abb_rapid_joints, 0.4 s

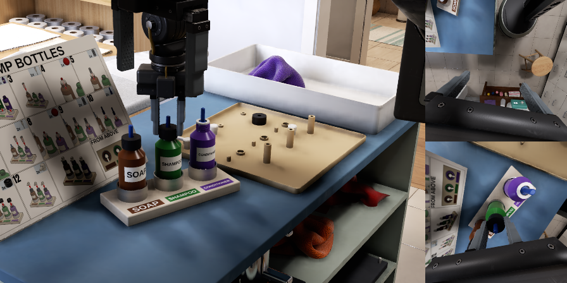R joints 83 5 -93 73 -84 -5 51, 555 -58 146, 0 0 -100, -96 -28 0, 34. L joints 147 52 -126 130 -78 32 -134, 388 359 405, 0 0 -100, -91 42 0, 110. Torso joints 876. Base. Camera 80 1046 650, 30 -86 -40, -94 -34 3
T_ROB_R: MoveAbsJ [83.4,5.2,-93.0,72.8,-84.4,-5.2,51.1], vmax, fine, tool0;
T_ROB_R: g_MoveTo 34.0;
T_ROB_L: MoveAbsJ [146.7,51.7,-126.4,129.8,-78.0,31.6,-134.5], vmax, fine, tool0;
T_ROB_L: g_MoveTo 110.0;
Set_torso [876.1];
Set_base [0.0,0.0,0.0];

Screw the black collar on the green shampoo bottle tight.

T_ROB_R: MoveAbsJ [82.4,5.4,-91.8,72.2,-85.1,-6.4,98.4], vmax, fine, tool0;
T_ROB_R: g_MoveTo 24.1;
T_ROB_L: MoveAbsJ [146.6,51.6,-126.4,129.6,-78.0,31.6,-134.5], vmax, fine, tool0;
